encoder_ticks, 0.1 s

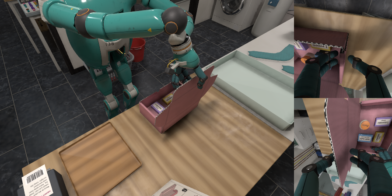R joints 108 22 -62 33 87 -78 -149, 694 -1 1062, 29 27 -92, -95 1 -30, 33, tips 0 -25 146, 12 25 147, -12 25 147. L joints 64 44 -48 99 52 -81 -29, 556 122 856, 37 -13 -92, 0 99 -15, 23, tips 0 21 146, 12 -20 147, -12 -20 147. Torso joints 465. Base. Camera 932 -398 1480, -52 40 -75, 63 78 -2
3281,2296,1348,2420,3034,1156,358,33,0,-25,146,12,25,147,-12,25,147,2776,2549,1496,3176,2641,1126,1717,23,0,21,146,12,-20,147,-12,-20,147,465,0,0,2048

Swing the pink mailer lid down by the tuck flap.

3281,2296,1348,2420,3034,1156,358,24,0,-19,146,12,20,147,-12,20,147,2776,2549,1496,3176,2641,1126,1717,15,0,16,146,12,-14,147,-12,-15,147,465,0,0,2048
